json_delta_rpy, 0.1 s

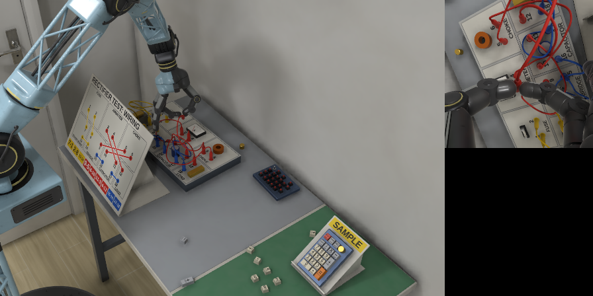R 699 68 159, 4 -29 -96, -88 44 -17, 3, tips 0 -15 160, 30 98 174, 0 11 160, -30 97 175. Base. Camera -204 -1207 1358, 49 58 -65, 76 -64 1

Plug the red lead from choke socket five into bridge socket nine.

{"arm": {"position": {"x": -2.2, "y": 2.9, "z": -0.4}, "rotation": {"roll": -2.6, "pitch": 1.6, "yaw": 1.7}, "grip": 0.00, "thumb": {"thumb_x": 0.0, "thumb_y": 1.0, "thumb_z": -0.9}, "middle": {"middle_x": 0.0, "middle_y": -0.6, "middle_z": -1.0}, "ring": {"ring_x": 0.0, "ring_y": -1.7, "ring_z": 0.7}}}
